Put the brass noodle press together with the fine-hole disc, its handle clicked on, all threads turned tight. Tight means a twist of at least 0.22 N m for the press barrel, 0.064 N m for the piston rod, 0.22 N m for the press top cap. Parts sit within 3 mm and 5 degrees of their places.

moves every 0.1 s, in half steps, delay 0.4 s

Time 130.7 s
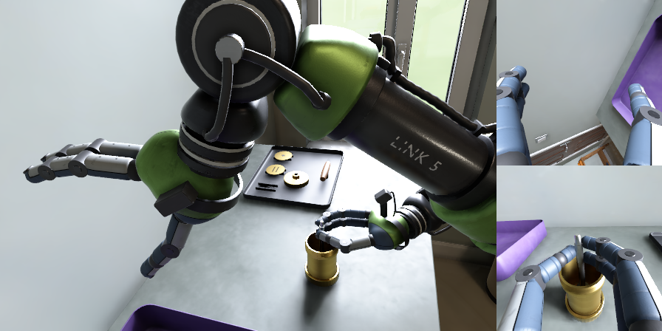C531 R525622377402511519519499598005t500489645i512511646m488510647e650563394 L458555316412546514545589492126t500575645i512426647m488426647e574555297

hold
hold
Rt500504498i500497499m500496498
R502498500t500501500i500499500m500499500
Rt500498500i500502500m500502500
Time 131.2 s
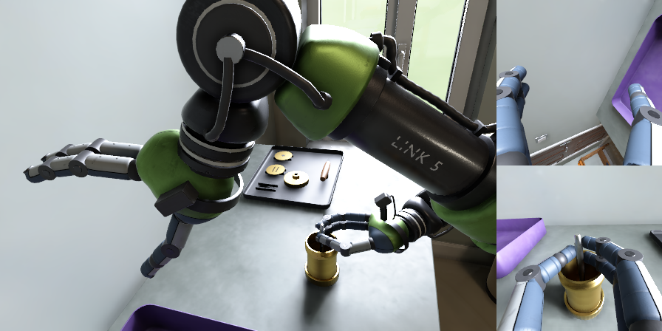C531 R525624377402511518519499598005t500488645i512511646m488510647e649563394 L458555316412546514545589492126t500575645i512426647m488426647e574555297

Rt500497500i500503500m500503500
R502496500t500496500i500504500m500504500
R502494500t500492500i500508500m500508500
R502480500t500485500i500515500m500515500
R499462506498500500500t500479500i500522500m500522499
R489446531491502495500t500475500i500526500m500526499
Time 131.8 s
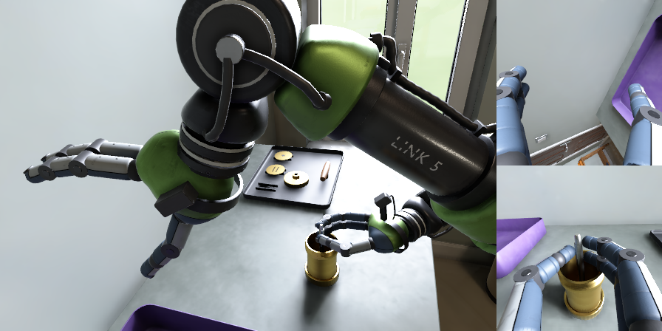C531 R525624377402511519519499598010t500486646i512513647m488513647e649563394 L458554316412546514545589492126t500575645i512426647m488426647e574555297

R477442561480504487500t500475500i500525500m500526500
R462460591459508476500m500518500
R453486612441514465500
R447508623424522454500
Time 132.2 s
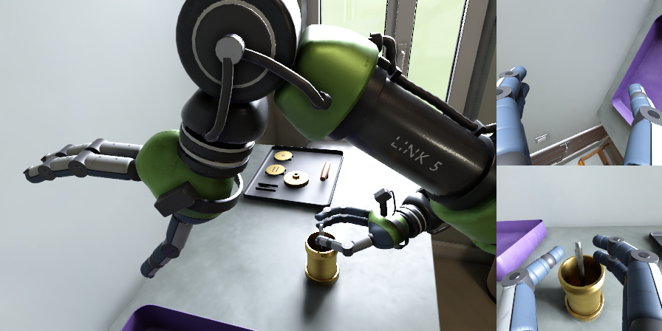C531 R525620377402511518518500598044t500469646i512529647m488529647e651563394 L458555316412546514545589492126t500575645i512426647m488426647e574555297

R444520627417530449500
R446526629415538445500i500501500
R450528630419546445500
R458528629426552444500
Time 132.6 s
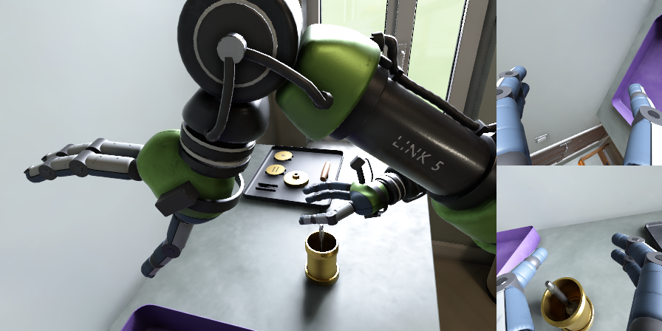C531 R519615391406529518524519595085t500448646i512550647m488550647e653563394 L458554316412546514545589492126t500575645i512426647m488426647e574555297

R468528629431556445500
R485528625437560446500
R500528623445562447500
R516530620452564446500
